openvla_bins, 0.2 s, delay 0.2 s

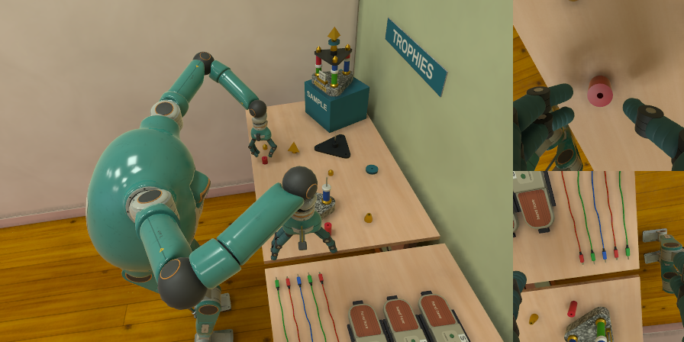R 117 198 888, 12 73 67, -99 8 9, 126, tips 0 -75 146, 12 74 147, -12 74 147. L 32 -78 1589, 11 74 67, 94 14 -31, 44, tips 0 31 145, 12 -30 146, -12 -29 146. Base. Camera 1056, -11 -74 -66

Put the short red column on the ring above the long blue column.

128 128 128 128 128 128 255 128 128 128 128 128 128 128 128 128 129 136 135 128 128 128 63 128 126 128 128 130 128 128 130 128 128 128 128
